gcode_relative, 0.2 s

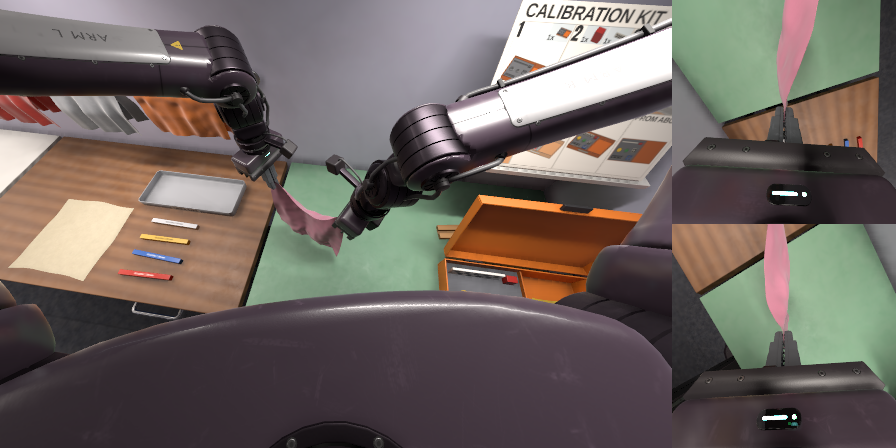R 362 -46 261, 24 30 -92, 78 -62 0, 2. L 494 118 258, -2 -3 -100, -78 62 0, 2. Base. Head -6 62. Camera 120 -6 712, 47 -5 -88, -10 -99 0

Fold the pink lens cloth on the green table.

T1 G91 G1 X-0.8 Y-3.1 Z-12.2 A0.8 B-0.6 C0.0 S0.0
T2 G91 G1 X1.8 Y1.2 Z-13.1 A-0.3 B0.1 C0.0 S0.4
